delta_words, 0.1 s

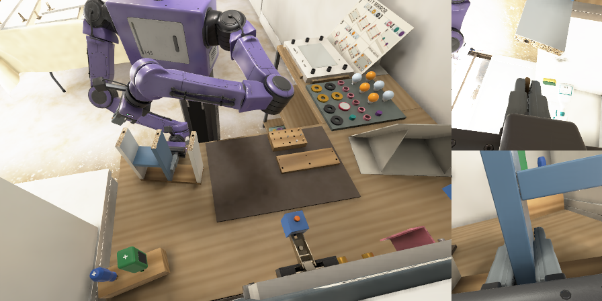R -236 732 411, -8 -7 -99, -100 0 8, 20. L -327 470 436, -70 71 6, 2 11 -99, 6. Base. Camera 799, -1 83 56, 100 2 0

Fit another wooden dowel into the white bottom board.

R down 2 away 1 tipaway 0 close 20 L left 8 down 21 away 15 tipnear 6 cw 6 close 6 B500500500
